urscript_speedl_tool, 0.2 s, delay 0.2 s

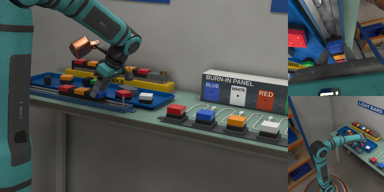R -144 406 1516, -42 89 21, -45 0 -89, 45. Camera 453, 1 26 97, 100 -5 0

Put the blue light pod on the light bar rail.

speedl(in_tool([0.000, 0.000, 0.000, 0.00, 0.00, 0.00]), a=5)
rq_move(173)
